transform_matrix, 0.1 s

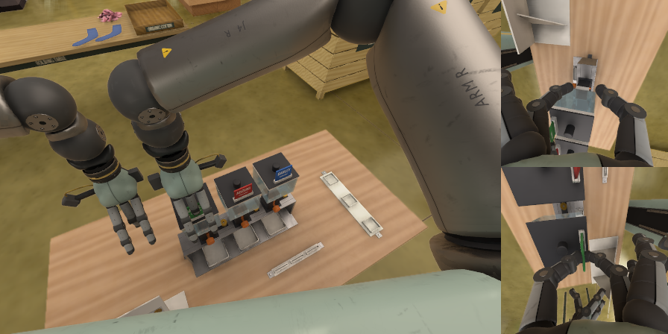R 368 100 407, -14 -3 -99, -93 -33 14, 0, tips 0 -11 144, 23 78 145, 0 5 146, -23 78 145. L 385 247 371, -15 -5 -99, 93 34 -16, 34, tips 0 27 145, 23 -102 129, 0 -25 146, -23 -102 129. Base. Camera 130 -6 864, 59 -7 -80, -12 -99 0
right matrix: 0.334 -0.933 -0.138 0.368 -0.943 -0.332 -0.032 0.100 -0.016 0.140 -0.990 0.407; gripper: 0.000; thumb: 0.000 -0.011 0.144; index: 0.023 0.078 0.145; middle: 0.000 0.005 0.146; ring: -0.023 0.078 0.145
left matrix: -0.339 0.928 -0.154 0.385 0.941 0.335 -0.054 0.247 0.002 -0.163 -0.987 0.371; gripper: 0.034; thumb: 0.000 0.027 0.145; index: 0.023 -0.102 0.129; middle: 0.000 -0.025 0.146; ring: -0.023 -0.102 0.129
base: 0.000 0.000 0.000

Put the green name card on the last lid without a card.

right matrix: 0.334 -0.933 -0.135 0.367 -0.943 -0.333 -0.032 0.101 -0.015 0.137 -0.990 0.403; gripper: 0.001; thumb: 0.000 0.000 0.139; index: 0.023 0.079 0.145; middle: 0.000 -0.011 0.137; ring: -0.023 0.079 0.145
left matrix: -0.339 0.928 -0.153 0.384 0.941 0.335 -0.052 0.247 0.003 -0.161 -0.987 0.371
